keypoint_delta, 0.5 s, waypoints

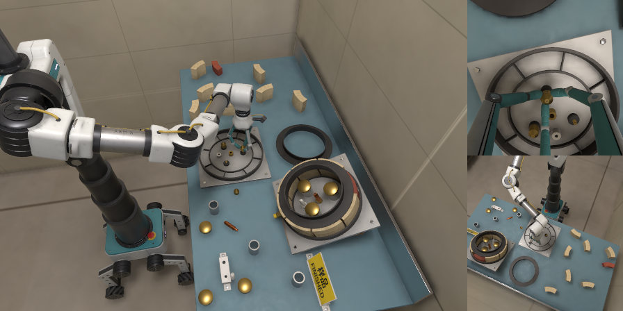R 3 1033 872, -1 100 -1, -56 -1 -83, 18, tips 0 -12 199, 15 9 199, -14 8 199. Base. Camera 1086, -3 78 62, 100 4 0

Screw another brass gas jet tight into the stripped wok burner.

R500513501492500487508500511t500510497i485491494m516492494 B500500500
